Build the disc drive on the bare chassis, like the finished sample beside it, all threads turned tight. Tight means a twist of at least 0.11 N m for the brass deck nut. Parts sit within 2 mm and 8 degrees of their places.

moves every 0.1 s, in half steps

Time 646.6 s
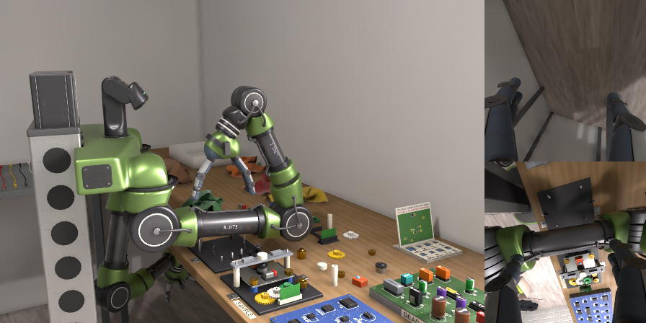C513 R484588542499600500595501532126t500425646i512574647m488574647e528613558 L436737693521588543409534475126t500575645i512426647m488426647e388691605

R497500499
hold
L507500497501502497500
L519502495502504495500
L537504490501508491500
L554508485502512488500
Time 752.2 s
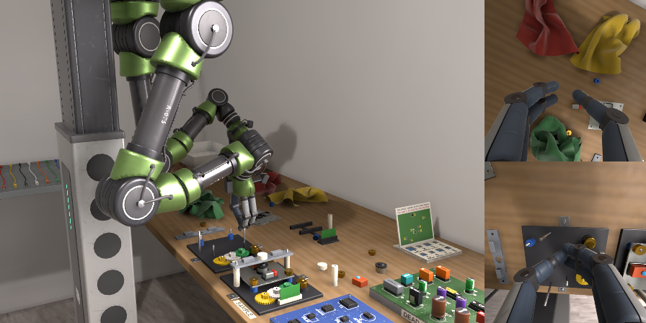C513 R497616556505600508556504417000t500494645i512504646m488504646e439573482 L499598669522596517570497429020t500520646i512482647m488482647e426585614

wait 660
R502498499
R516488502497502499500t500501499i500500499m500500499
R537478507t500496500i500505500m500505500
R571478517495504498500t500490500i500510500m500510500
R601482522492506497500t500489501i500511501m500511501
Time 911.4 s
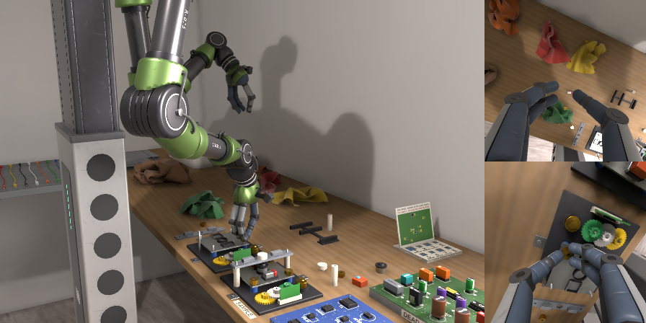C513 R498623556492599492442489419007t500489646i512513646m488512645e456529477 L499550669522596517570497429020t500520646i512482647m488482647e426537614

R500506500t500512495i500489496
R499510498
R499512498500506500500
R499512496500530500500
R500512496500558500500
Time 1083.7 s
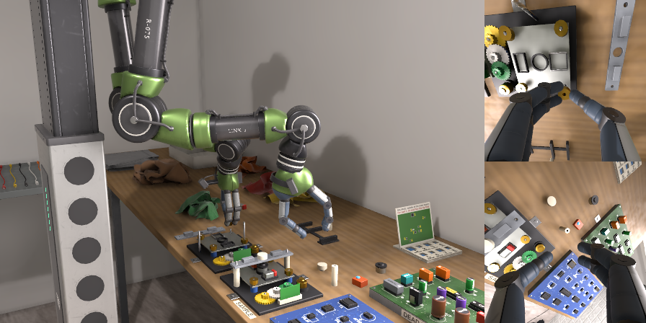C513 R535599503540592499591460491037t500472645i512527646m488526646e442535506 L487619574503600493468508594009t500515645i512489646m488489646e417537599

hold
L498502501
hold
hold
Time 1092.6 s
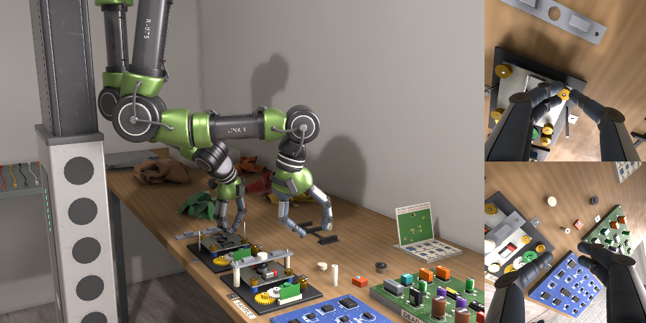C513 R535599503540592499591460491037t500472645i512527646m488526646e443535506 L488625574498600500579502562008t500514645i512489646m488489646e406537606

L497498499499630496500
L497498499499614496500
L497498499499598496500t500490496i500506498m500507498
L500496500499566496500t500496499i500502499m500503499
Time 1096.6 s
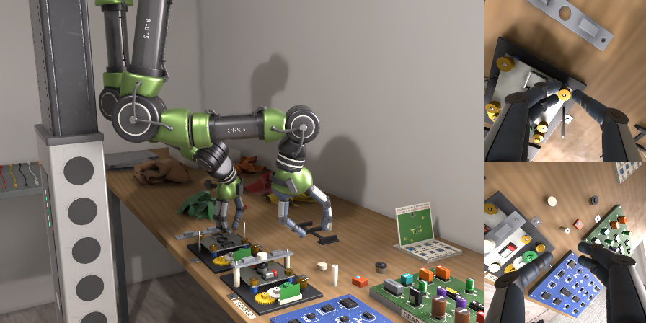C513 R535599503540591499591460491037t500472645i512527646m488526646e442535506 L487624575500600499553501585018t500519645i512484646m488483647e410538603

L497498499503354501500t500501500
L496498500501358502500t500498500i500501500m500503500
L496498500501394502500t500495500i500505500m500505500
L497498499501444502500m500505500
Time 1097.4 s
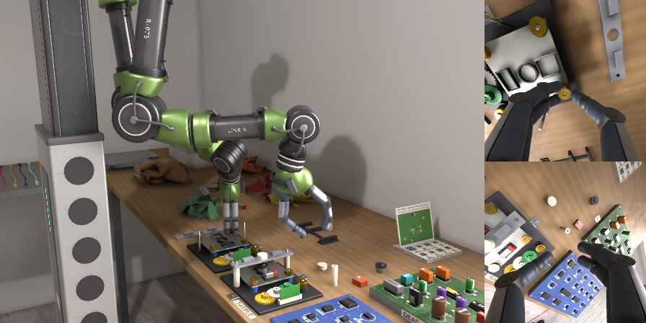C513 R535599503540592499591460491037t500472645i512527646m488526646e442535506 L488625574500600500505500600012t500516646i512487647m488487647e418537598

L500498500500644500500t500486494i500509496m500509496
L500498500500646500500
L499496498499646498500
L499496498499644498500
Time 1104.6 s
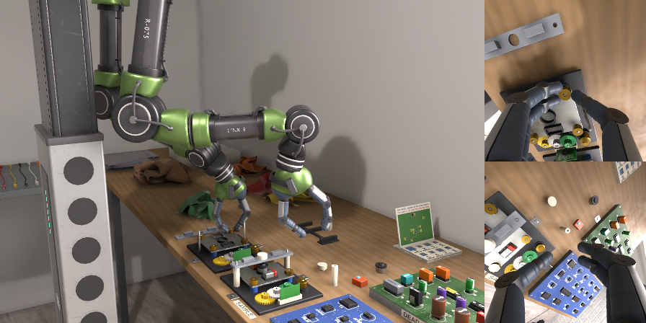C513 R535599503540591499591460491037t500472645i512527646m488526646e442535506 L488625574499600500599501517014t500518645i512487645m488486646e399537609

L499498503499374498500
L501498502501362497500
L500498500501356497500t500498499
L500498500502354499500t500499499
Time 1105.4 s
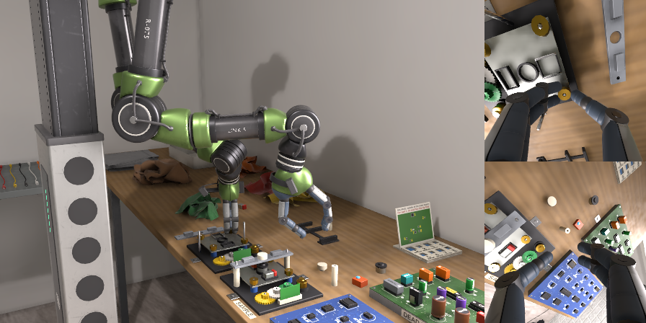C513 R535599503540591499591460491037t500472645i512527646m488526646e442535506 L487625574501600500482500598015t500517645i512485646m488485646e419537598

L498496501501458502500t500501501i500499501m500500501
L498498501501530502500t500494497i500507498m500506498
L498500501501586502500t500489495i500511496m500511496
L498500501500622500500i500511497m500510497
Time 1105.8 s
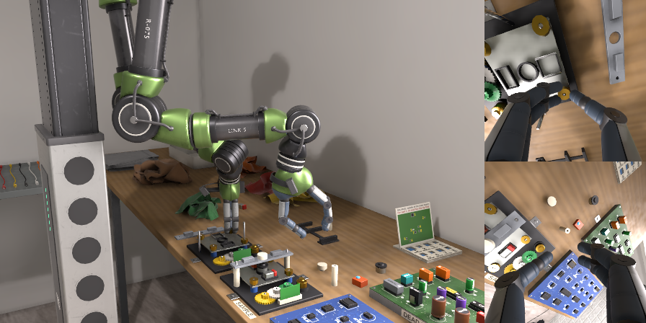C513 R535599503540592499591460491037t500472645i512527646m488526646e442535506 L488625575500600500499500600009t500514644i512488645m488488645e420537598

L500498500500638500500i500508498
L500498500500644500500
L498498501500646500500
L498500501499646498500i500507497
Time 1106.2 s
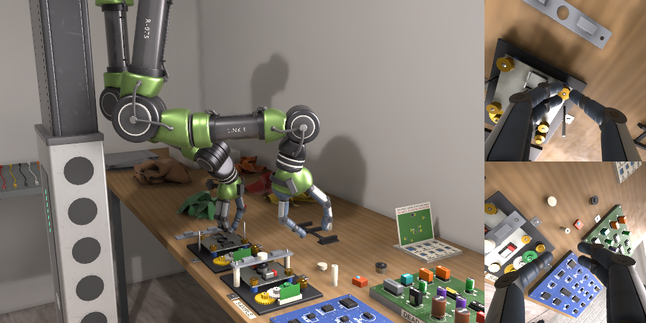C513 R535599503540591499591460491037t500472645i512527646m488526646e443535506 L488624574498600500572501570008t500514644i512489646m488489646e409538604

L498500501499644498500
L498500501499630496500
L498500501499614496500
L498498501499598496500
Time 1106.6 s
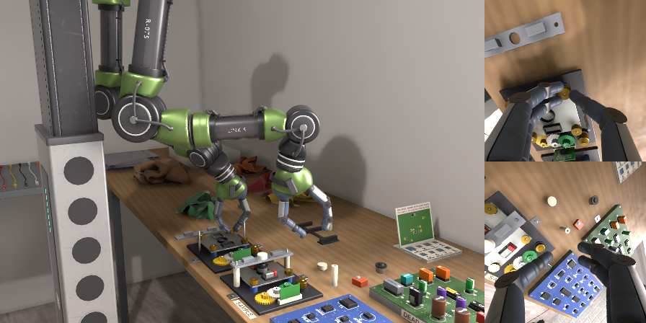C513 R535599503540591499591460491037t500472645i512527646m488526646e443535506 L488625574498600500600502504008t500514644i512489646m488489646e400537608

L500498500499570496500
hold
hold
hold
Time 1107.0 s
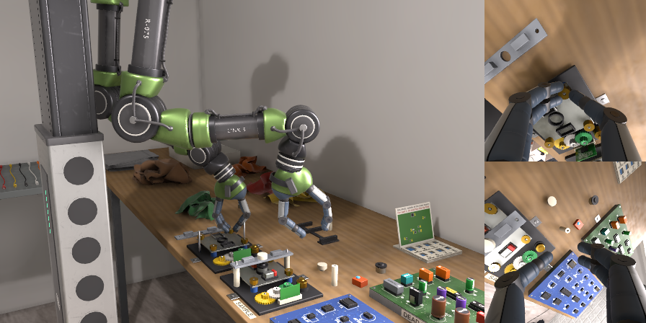C513 R535599503540591499591460491037t500472645i512527646m488526646e442535506 L488624574500600500598500481008t500514644i512489646m488489646e397536609

hold
hold
L498500501500498500500t500495499i500504499m500504499
L499500503500490500500t500499500i500501500m500501500
L499500503500464500500t500501500i500499500m500499500
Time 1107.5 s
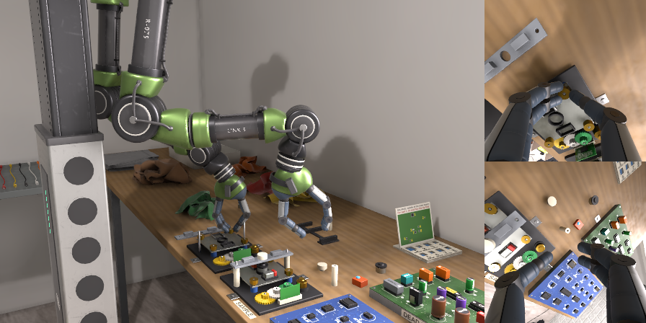C513 R535599503540591499591460491037t500472645i512527646m488526646e442535506 L488624574500600500598500483009t500515644i512488646m488488646e397536609

L499500503500436500500t500502500i500498500m500498500
L498500501500414500500
L499500503502392499500
L499498503501374497500t500499499m500500499
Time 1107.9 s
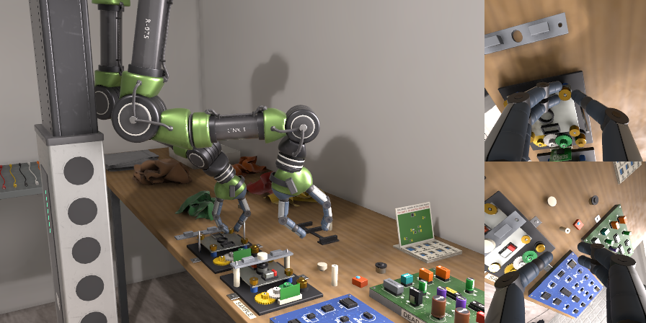C513 R535599503540591499591460491037t500472645i512527646m488526646e442535506 L487625575498600500597502525014t500518644i512487646m488486646e401537608

L500498500501362497500
L500496500501356497500
L500498500502354499500
L498498501502354499500
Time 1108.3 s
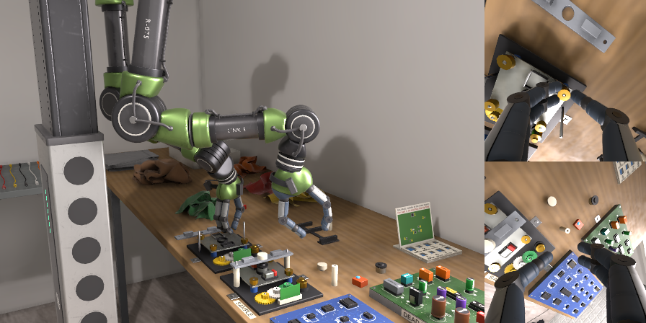C513 R535599503540591499591460491037t500472645i512527646m488526646e442535506 L487625575500600499550501587014t500517644i512486646m488485646e411538603

L497498499503354501500
L496498500503362501500t500500502i500503501m500499501
L496498500501404502500t500499502i500504500m500498501
L498498501501458502500i500499500
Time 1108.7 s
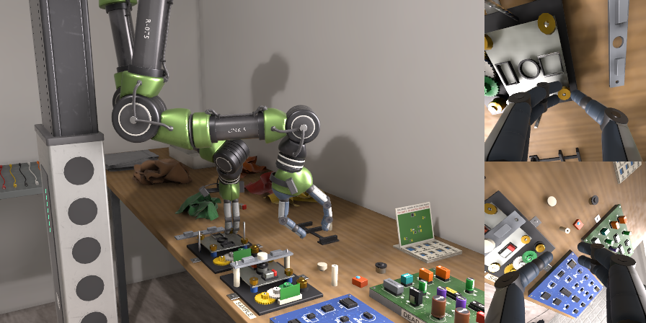C513 R535599503540591499591460491037t500472645i512527646m488526646e442535506 L487625575501600500477500597014t500517645i512487647m488484646e421537597

L498498501499530503500t500496500
L500500500498586501500t500495500
L500500500500622500500t500498499i500504499m500502499
L500498500500638500500t500495498i500506499m500504499
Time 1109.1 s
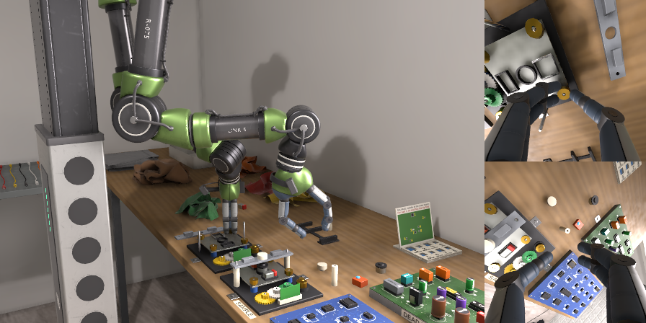C513 R535599503540592499591460491037t500472645i512527646m488526646e442535506 L487625575500600499508501600013t500515646i512486647m488484646e417537599

L500498500500644500500t500492496i500509497m500507498
L500498500499646498500t500489495i500509497m500508497
L500498500499646498500t500489495
L499498498499642498500i500508497
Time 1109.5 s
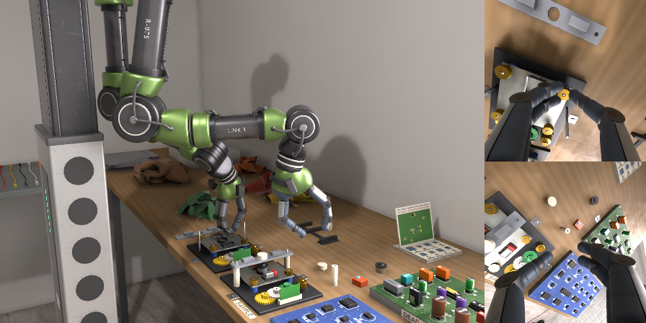C513 R535599503540591499591460491037t500472645i512527646m488526646e443535506 L488625575498600499579502561009t500514645i512489646m488487645e406537606

L499498498499628498500
L497498499499612496500
L497498499499598496500t500491497i500506498m500505499
L499496498499566496500t500497499i500502499m500502499
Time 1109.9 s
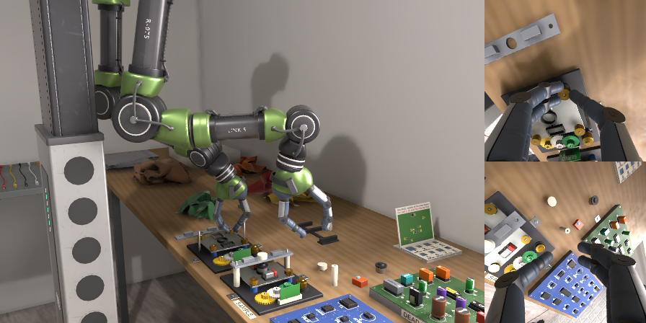C513 R535599503540592499591460491037t500472645i512527646m488526646e443535506 L488625574498600501600502497009t500514645i512489646m488487645e399537608

L498498501499528496500t500501500i500499500m500499500
L498498501499482498500t500502500i500498500m500498500
L496498501500444500500t500503500i500498500m500497500
L498500501500418500500
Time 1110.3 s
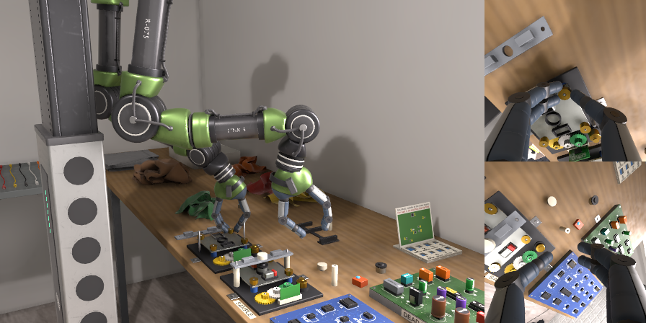C513 R535599503540591499591460491037t500472645i512527646m488526646e442535506 L488624574499600500600501496014t500517645i512487646m488485646e398536609

L499500503499394498500m500500499
L501498502501374497500m500501500
L500498500501362497500t500499499m500501500
L500498500501356497500i500498500
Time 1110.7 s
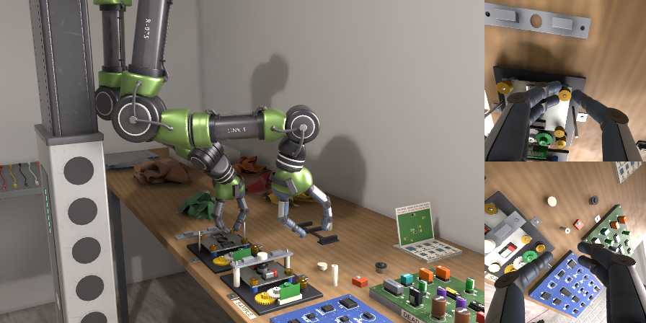C513 R535599503540591499591460491037t500472645i512527646m488526646e442535506 L487625575499600499582501558015t500518645i512486646m488484646e405537606

L500498500502354499500i500497500
L498498501502354499500m500499500
L497498499501354502500t500500501
L496498500501360502500i500503500m500501501
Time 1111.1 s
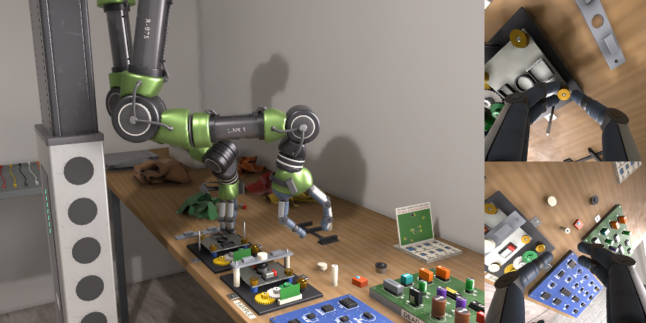C513 R535599503540591499591460491037t500472645i512527646m488526646e442535506 L487625575501600499513501599016t500517644i512483646m488484646e416538600

L496498500501400502500t500498501i500505500m500503501
L498498501501452502500t500496501
L498498501501522502500t500496500i500505500m500505500
L498498501501582502500t500499499i500502499m500502499
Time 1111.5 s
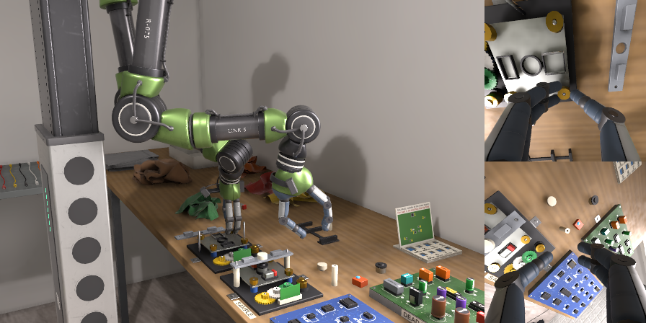C513 R535599503540592499591460491037t500472645i512527646m488526646e442535506 L487625575500600500476500597012t500516646i512486647m488486647e421537597

L498500501500620500500t500494497i500506498m500505498
L501498502500638500500t500489495i500508496m500507497
L500498500500644500500t500489495i500509496m500507497
L500498500501646497500t500489495m500507497
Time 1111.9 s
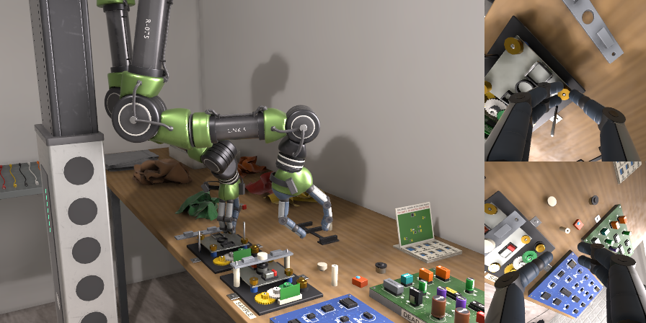C513 R535599503540591499591460491037t500472645i512527646m488526646e442535506 L488625575499600499545501589008t500514644i512489646m488488646e412538602

L500498500501646497500
L499498498499644498500m500507497
L497498499499630498500t500490496
L497496499499614496500
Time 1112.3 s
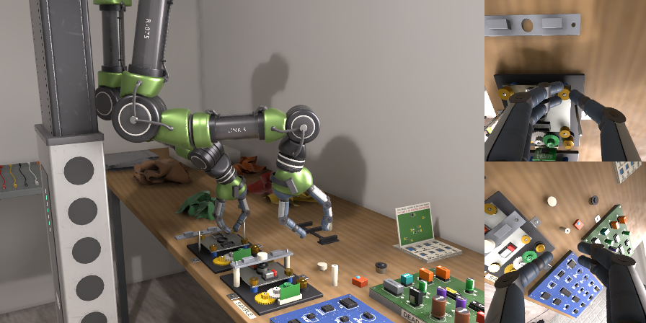C513 R535599503540591499591460491037t500472645i512527646m488526646e443535506 L488625574498600500596502528008t500514644i512489646m488488646e402537608

L497496499499600496500t500491497i500506498m500506498
L500496500499570496500t500496498i500502499m500502499
L500496500499534496500t500501500i500499500m500499500
L498498501497488499500t500502500i500498500m500498500
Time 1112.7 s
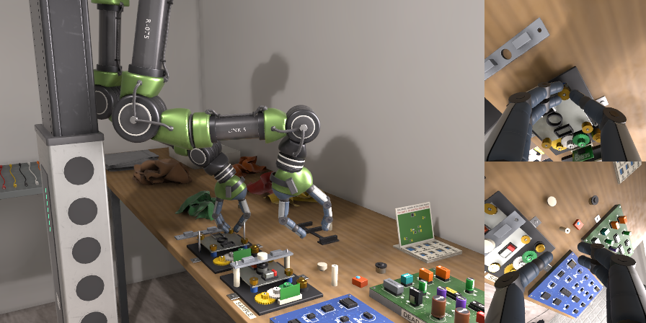C513 R535599503540591499591460491037t500472645i512527646m488526646e443535506 L488625574499600501599501484010t500515644i512488646m488487646e397536609

L498498501497448499500t500502500i500498500m500498500
L498500501500420500500
L499500503500396500500
L501498502501376497500
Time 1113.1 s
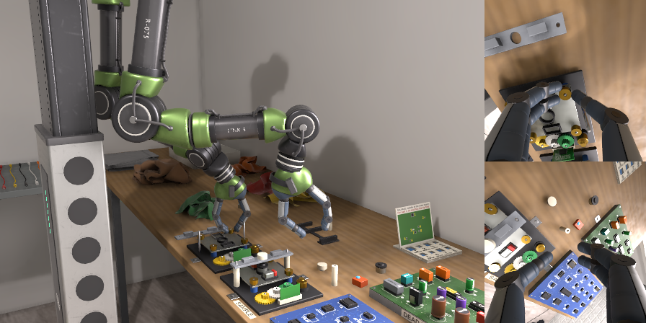C513 R535599503540591499591460491037t500472645i512527646m488526646e442535506 L487625574498600500598502521015t500518645i512486646m488486646e400537608

L501498502501362497500
L500498500501356497500
L500498500502354499500
L497498499502354499500t500499500
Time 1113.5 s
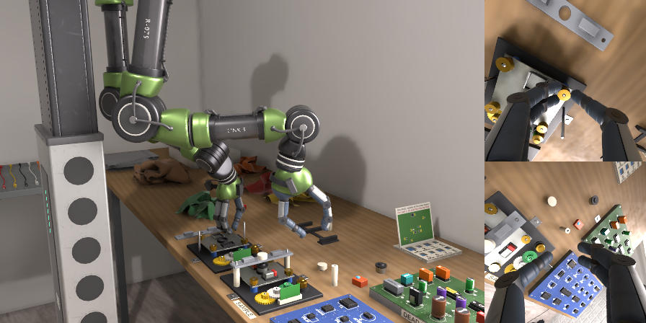C513 R535599503540591499591460491037t500472645i512527646m488526646e442535506 L487625575500600499553501585015t500517645i512486646m488485646e410538603

L497498499503354501500
L496498500503358501500t500500501i500501501m500499501
L498496501501394502500t500497501i500504501
L498498501501446502500
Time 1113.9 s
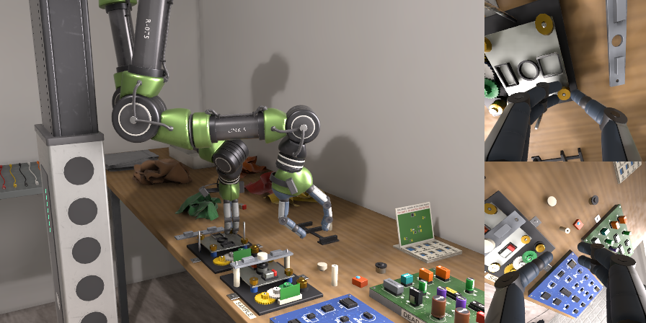C513 R535599503540591499591460491037t500472645i512527646m488526646e442535506 L487625575501600500479500598014t500517645i512486647m488484647e421537597

L498498501501516502500t500498500i500499500
L500500500500578500500t500497499i500504498m500504499
L500500500500618500500t500492496i500508496m500508497
L500498500500636500500t500493497i500508497m500507498
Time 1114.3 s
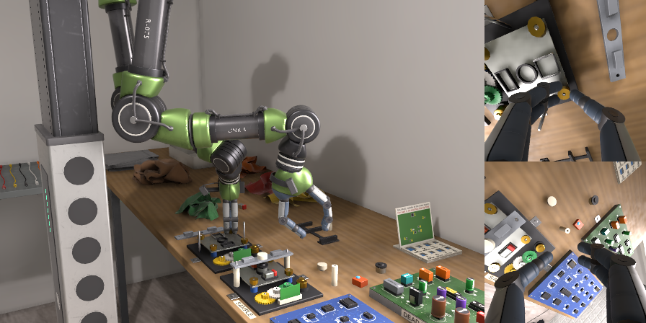C513 R535599503540591499591460491037t500472645i512527646m488526646e442535506 L487625575500600500505500600010t500515645i512488647m488486646e418537599

L500498500500642500500
L500498500500644500500t500493497i500507498
L500498500499646498500m500505498
L499498498499644498500t500491496i500507497
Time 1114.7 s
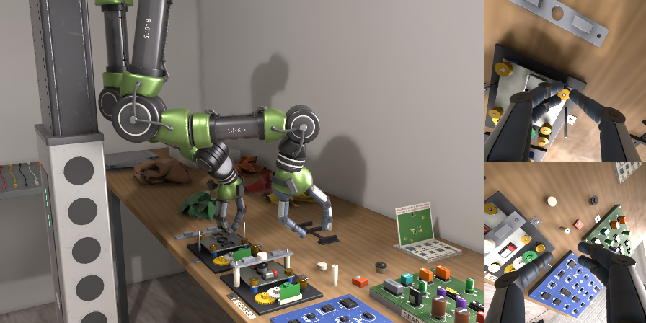C513 R535599503540591499591460491037t500472645i512527646m488526646e443535506 L488625575498600500576502565009t500514645i512489646m488487646e407538605

L499498498499632496500t500490496i500508497m500506498
L499498498499616496500t500489495m500506497
L497498499499602496500
L500496500499574496500
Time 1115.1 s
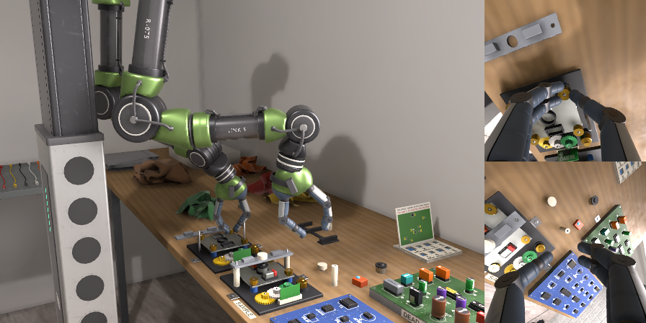C513 R535599503540591499591460491037t500472645i512527646m488526646e443535506 L488625574498600500600502500008t500514644i512490646m488488645e399537609

L500496500499544496500
hold
hold
Lt500493498i500507497m500505498
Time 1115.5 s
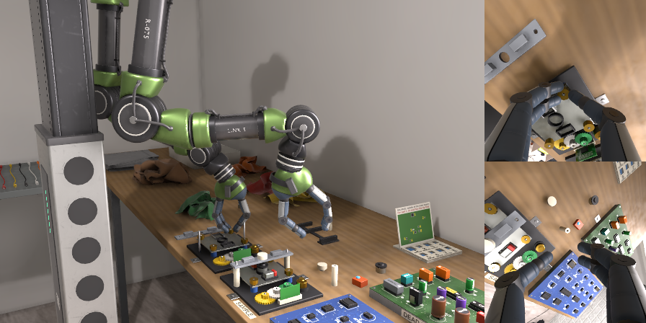C513 R535599503540591499591460491037t500472645i512527646m488526646e442535506 L488625574500600500598500481008t500513644i512489647m488487646e397536608

Lt500495498i500506497
L498498501500498500500t500497499i500504498m500503499
L498498501500496500500t500499500i500501500m500501500
L498498501500486500500t500501500i500499500m500499500
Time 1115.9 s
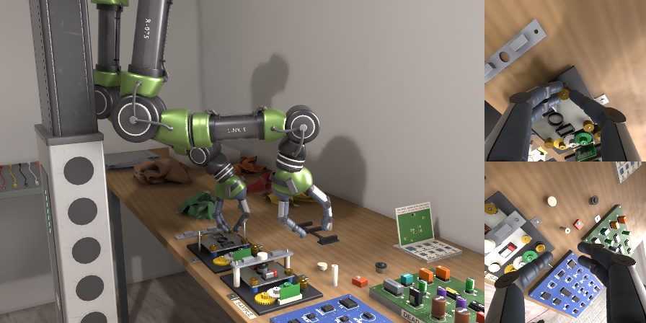C513 R535599503540591499591460491037t500472645i512527646m488526646e442535506 L488624574500600500598500482010t500514644i512488647m488486646e397536609

L496500501501458502500t500502500i500498500m500498500
L496500501501432502500i500498500m500498500
L498500501500410500500i500498500
L498500501499388498500t500500499
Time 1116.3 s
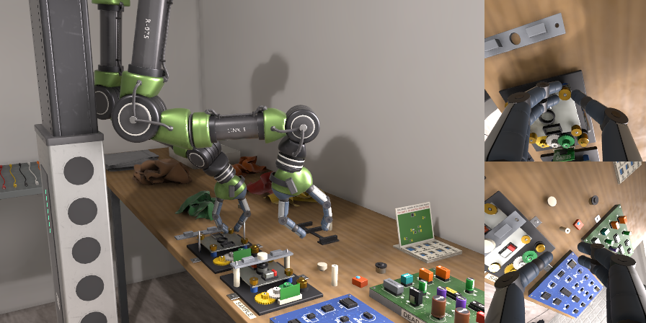C513 R535599503540591499591460491037t500472645i512527646m488526646e442535506 L488625575499600500598501520015t500517645i512486647m488484646e399537609

L498498501501370497500t500499499
L500498500501360497500
L500496500501356497500
L500498500502354499500
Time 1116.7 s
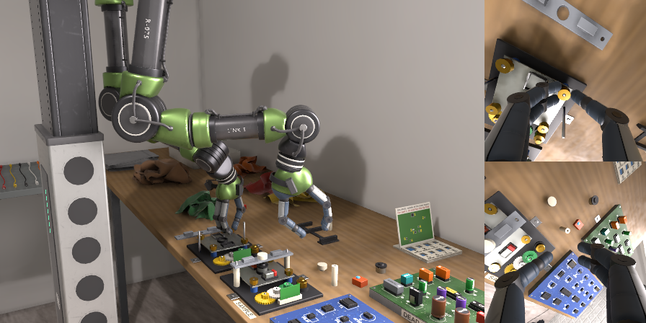C513 R535599503540591499591460491037t500472645i512527646m488526646e442535506 L487625575500600499555501583015t500517644i512486647m488484646e408538604

L497498499503354501500
L497498499503354501500
L496498500503370501500t500499502i500505500m500504501
L496498501501414502500
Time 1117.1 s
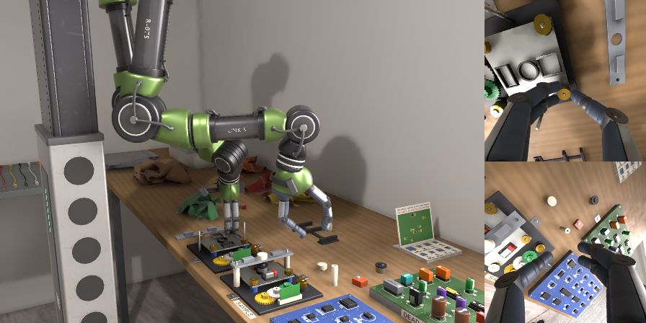C513 R535599503540591499591460491037t500472645i512527646m488526646e442535506 L487625574501600500480500598014t500517645i512487647m488485647e420537598

L498498501501472502500t500503501i500501500m500504500
L499498503501542502500t500499499i500502499m500502499
L499500503500596500500t500494497i500506497m500505497
L499500503500628500500t500489496i500510496m500508496
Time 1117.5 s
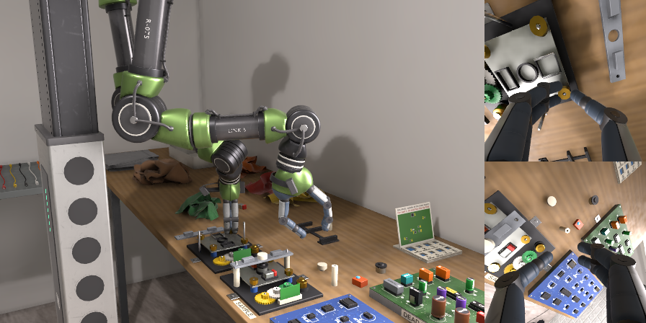C513 R535599503540592499591460491037t500472645i512527646m488526646e442535506 L488625575500600500503500600011t500515644i512488647m488488646e419537598

L499498503500640500500t500488495i500511495m500509496
L500498500500644500500t500490496i500510496m500508497
L500498500500646500500
L500498500499648498500t500491497
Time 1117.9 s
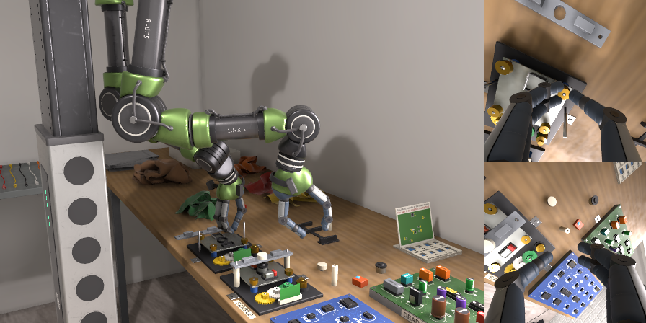C513 R535599503540591499591460491037t500472645i512527646m488526646e442535506 L488625574498600500574501567008t500514644i512489646m488488646e409538604

L498498501499642498500
L497498499499628496500
L498498501499612496500
L500498500499594496500t500493497i500506498m500505498
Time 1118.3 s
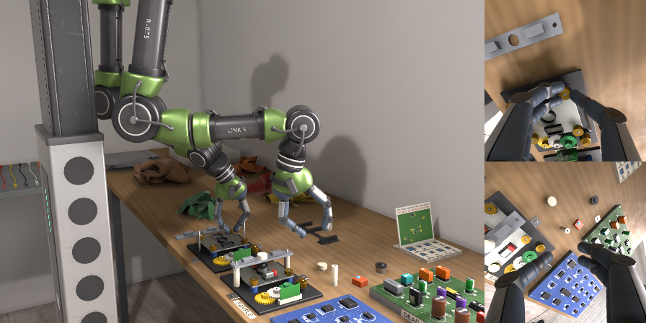C513 R535599503540591499591460491037t500472645i512527646m488526646e443535506 L488625574498600500600502502008t500515644i512490646m488489645e400537608

L500498500499560496500t500498499i500501499m500501499
L500498500499522496500t500501500i500499500m500499500
L498498501499474498500t500502500i500498500m500498500
L498498501499438498500t500502500i500498500m500498500
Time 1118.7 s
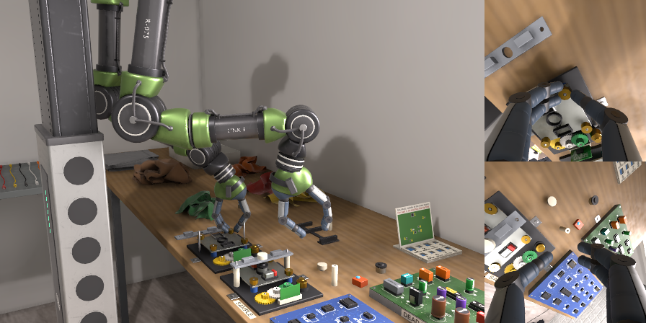C513 R535599503540591499591460491037t500472645i512527646m488526646e442535506 L488625574499600500600501493013t500517645i512488646m488487646e398536609

L499498503499412498500
L501498502501390497500
L501498502501372497500
L502498499501362497500
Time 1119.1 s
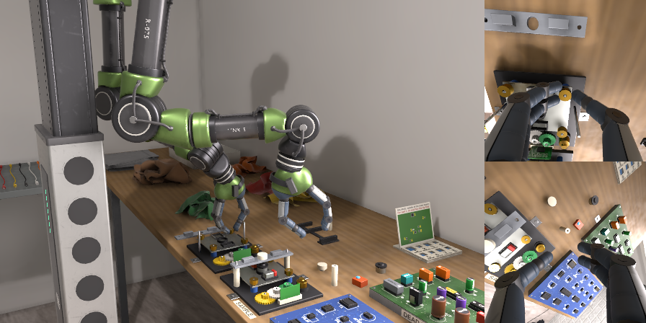C513 R535599503540591499591460491037t500472645i512527646m488526646e442535506 L487625575499600500585501553015t500518644i512487646m488485646e403537607

L500498500501356497500t500499500
L500498500502354499500t500498500
L497498499502354499500
L497498499501354502500
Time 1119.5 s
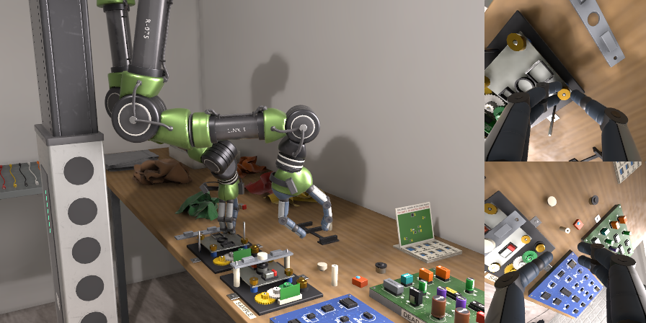C513 R535599503540591499591460491037t500472645i512527646m488526646e442535506 L487625575501600499519500598013t500516644i512486646m488485646e414538601

L496498500501366502500t500498501i500499500m500498500
L498498501501408502500m500498501
L498498501501464502500t500499500i500502500m500501500
L498498501501536502500t500495498i500507498m500506499
